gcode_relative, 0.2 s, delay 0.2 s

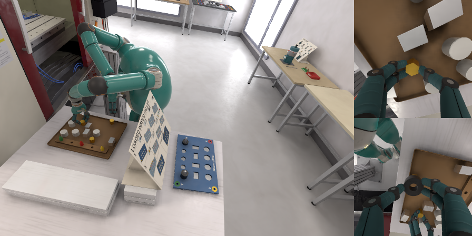R 250 117 133, 0 0 -100, 48 88 0, 33, tips 0 -25 145, 12 25 146, -12 24 146. L 446 39 36, 0 -1 -100, 93 37 -1, 20, tips 0 19 145, 12 -20 146, -12 -18 146. Base. Camera 535 1058 969, -50 -55 -67, -82 56 15

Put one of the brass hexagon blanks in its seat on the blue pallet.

T1 G91 G1 X2.3 Y-2.9 Z6.7 A0.0 B0.0 C0.0 S17.6
T2 G91 G1 X0.0 Y0.1 Z12.7 A0.0 B0.0 C0.0 S5.4
T2 M100 (thumb) 0.0 -1.1 -0.6
T2 M100 (index) 0.0 1.3 -0.6
